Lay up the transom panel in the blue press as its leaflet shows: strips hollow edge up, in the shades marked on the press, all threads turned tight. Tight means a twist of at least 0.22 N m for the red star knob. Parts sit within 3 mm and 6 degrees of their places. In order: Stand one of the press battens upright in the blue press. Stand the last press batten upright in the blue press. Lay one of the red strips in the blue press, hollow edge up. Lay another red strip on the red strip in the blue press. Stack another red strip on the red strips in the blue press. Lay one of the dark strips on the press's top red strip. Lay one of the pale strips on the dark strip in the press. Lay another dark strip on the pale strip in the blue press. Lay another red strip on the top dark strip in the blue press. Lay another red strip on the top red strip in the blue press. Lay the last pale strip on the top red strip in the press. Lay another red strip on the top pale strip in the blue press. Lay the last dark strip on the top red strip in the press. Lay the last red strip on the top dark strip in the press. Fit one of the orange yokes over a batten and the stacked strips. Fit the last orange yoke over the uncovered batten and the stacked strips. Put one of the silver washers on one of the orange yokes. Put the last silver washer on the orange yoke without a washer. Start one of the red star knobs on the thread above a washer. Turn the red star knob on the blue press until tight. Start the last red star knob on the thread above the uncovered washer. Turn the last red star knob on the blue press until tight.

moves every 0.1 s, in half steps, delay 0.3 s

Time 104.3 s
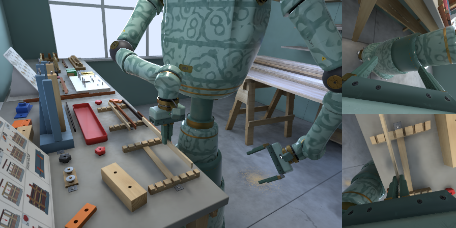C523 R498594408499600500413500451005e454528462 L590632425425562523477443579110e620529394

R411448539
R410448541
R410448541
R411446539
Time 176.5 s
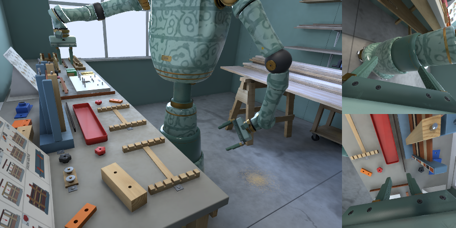C523 R372555520499600502413500451040e398489585 L572632482425562523477443579110e603529451

R461604520
R464596517499500502500
R468582515
R479556511499500502500
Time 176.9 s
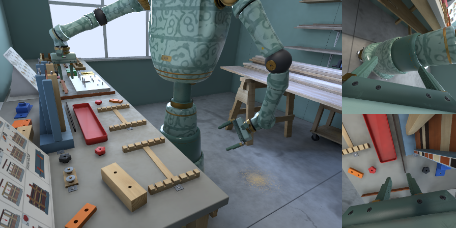C523 R366576525500600502413501451040e400497583 L572632482425562523477443579110e603529451

R488532506
R494512501
hold
hold
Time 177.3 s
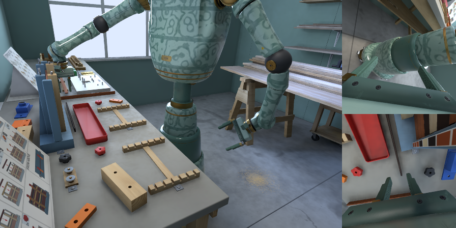C523 R359593529501600501413501451040e402506577 L572632482425562523477443579110e603529451

hold
hold
R500508500500500500478
R500518500
R501538498
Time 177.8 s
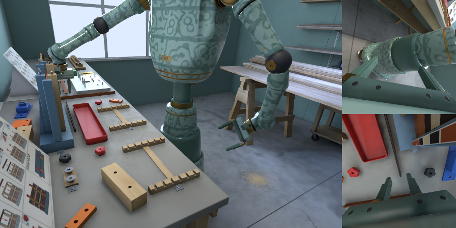C523 R358595529500600501413500451040e402507576 L572632482425562523477443579110e603529451

R500552497
R500554497
R501548498
R500542500
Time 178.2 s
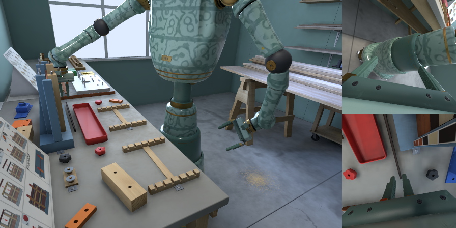C523 R359601529500600501413501451018e403509573 L572632482425562523477443579110e603529451

R499534502
R500524500
R500514500
R500506500
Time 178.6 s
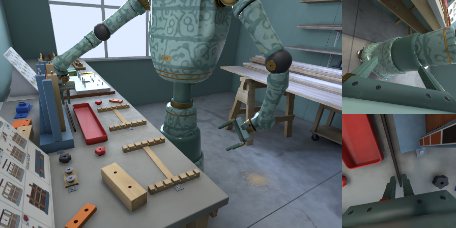C523 R358611529500600501413501451018e406515566 L572632482425562523477443579110e603529451

hold
hold
R500500500500500500482
hold
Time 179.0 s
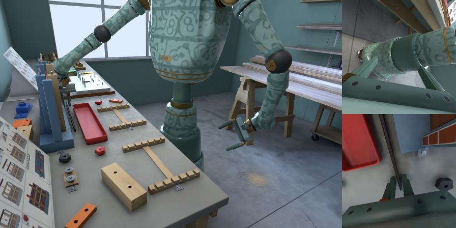C523 R358613529500600501413500451018e407517562 L572632482425562523477443579110e603529451

hold
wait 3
R500494500
R500486500
R500468500
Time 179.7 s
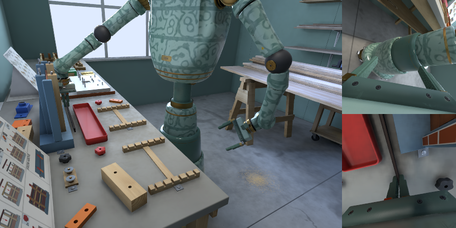C523 R358613528500600501413500451005e407517562 L572632482425562523477443579110e603529451

R500450500
R502436501
R503428500
R508416496e480452545
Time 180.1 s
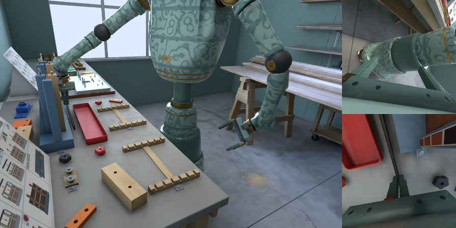C523 R358609528499600501413500451005e406516565 L572632482425562523477443579110e603529451

R515406494e481444546
R521398493e483442545
R525396491
R526392490
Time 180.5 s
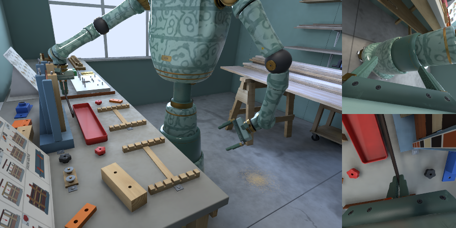C523 R359593528499600501413500451005e402507575 L572632482425562523477443579110e603529451

R523392487
R518394481
R513400470
R504406452
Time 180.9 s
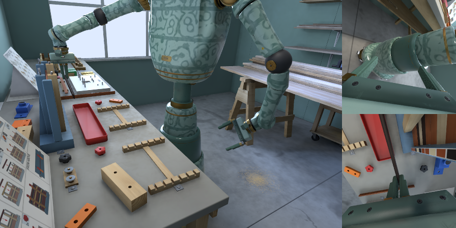C523 R364570526499600501413500451005e400495585 L572632482425562523477443579110e603529451

R495412438
R488418427
R482428425
R471448424
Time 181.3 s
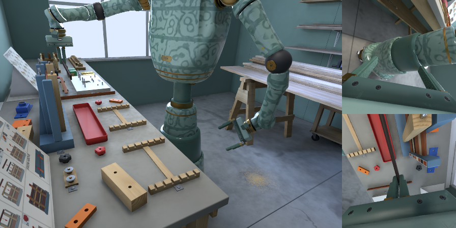C523 R367550519500600501413500451005e397489585 L572632482425562523477443579110e603529451

R461474426502500501500
R463502443503500502500
R474522465506500505500
R487530485505500507500
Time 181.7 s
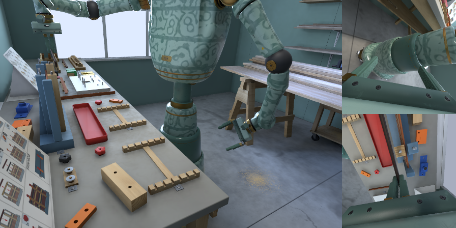C523 R362537503501600501413501451005e394488569 L572632482425562523477443579110e603529451

R495528496
R501524498
R502518497
R505516494498500499500
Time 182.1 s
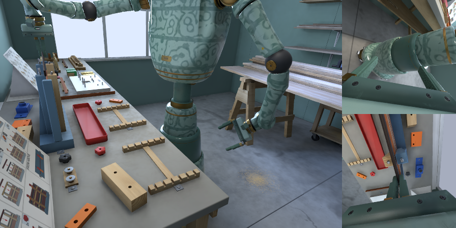C523 R357541496498600505413501451005e393490557 L572632482425562523477443579110e603529451

R504518495497500498500
R502520497494500498500
R504518495496500499500
R504510495498500499500
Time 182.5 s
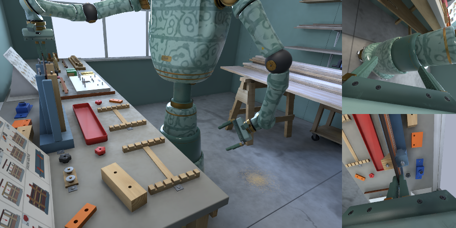C523 R357545496498600504413500451005e394492556 L572632482425562523477443579110e603529451

R504510495498500499500
hold
hold
hold
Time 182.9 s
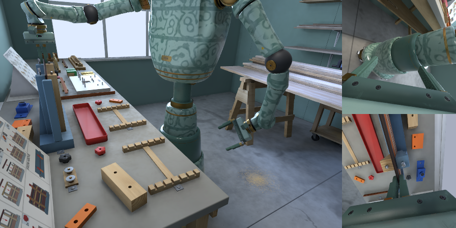C523 R357548496500600501413500451005e394494557 L572632483425562523477443579110e603529451

hold
R502500497
R501504498
R500510500
R500524500
R502536501
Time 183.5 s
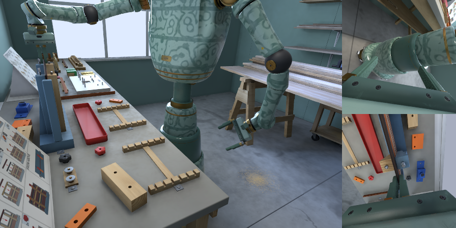C523 R357548496500600501413500451005e395494557 L572632482425562523477443579110e603529451

R502534501
R500524500
R500512500500500500500
R500508500
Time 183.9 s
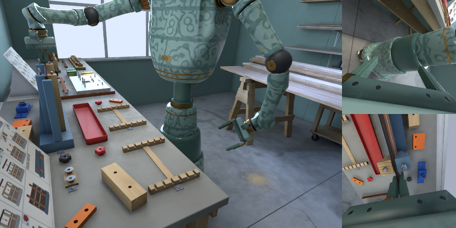C523 R358554496500600501413500451005e395496557 L572632482425562523477443579110e603529451

hold
hold
R500500500
hold
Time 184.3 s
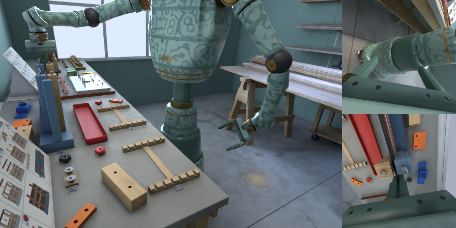C523 R357556496500600501413500451005e396497556 L572632482425562523477443579110e603529451

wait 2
R499500502500500500513
hold
R500500500
hold
